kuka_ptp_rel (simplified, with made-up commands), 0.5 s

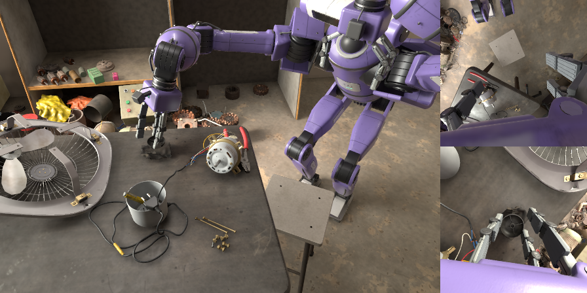R joints 121 81 -55 84 78 -94 -131, 787 -329 786, 31 -10 -95, -30 -95 0, 50. L joints 167 71 -69 106 -48 115 -97, 479 92 1006, 0 0 -100, 0 100 0, 128. Torso joints 110. Camera 1259 302 1433, -58 -46 -67, -62 78 0

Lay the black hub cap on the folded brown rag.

R: PTP_REL {A1 -2.28, A2 0.28, A3 -0.09, A4 1.21, A5 -0.45, A6 2.05, A7 0.86}
R: GRIP(42.6)
